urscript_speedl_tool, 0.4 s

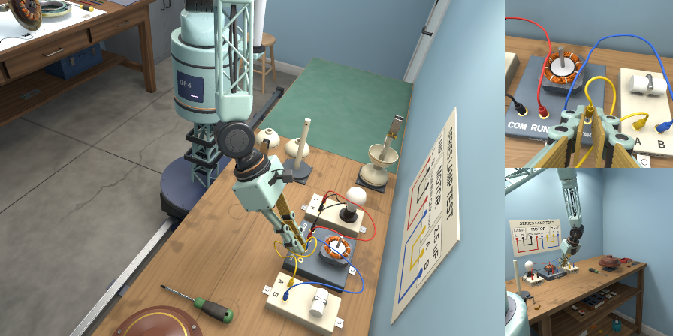R 189 744 564, 55 80 -24, -41 1 -91, 11. Base. Camera 840, 6 66 75, 100 -10 0

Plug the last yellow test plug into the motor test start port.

speedl(in_tool([-0.003, 0.002, 0.007, 0.00, 0.00, 0.00]), a=5)
rq_move(255)
set_base([0.000, 0.000, 0.000])
